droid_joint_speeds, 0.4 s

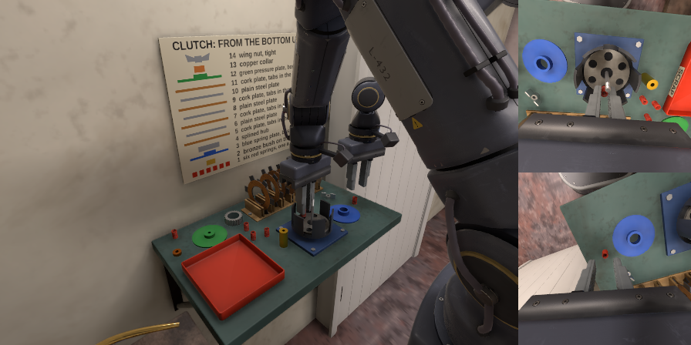R joints -26 46 -2 96 -22 48 47, 458 -28 61, 0 0 -100, 10 99 0, 28. L joints -9 37 1 106 -29 45 41, 447 149 57, 0 0 -100, -15 99 0, 10. Torso joints 470. Base. Camera 19 495 408, 79 -43 -43, -49 -87 -4

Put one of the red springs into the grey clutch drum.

[0.00, 0.00, 0.00, 0.00, 0.00, 0.00, 0.00, 0.75, 0.02, 0.03, -0.01, 0.00, -0.01, -0.04, -0.01, 1.00, 0.000, 0.000, 0.000, 0.000]
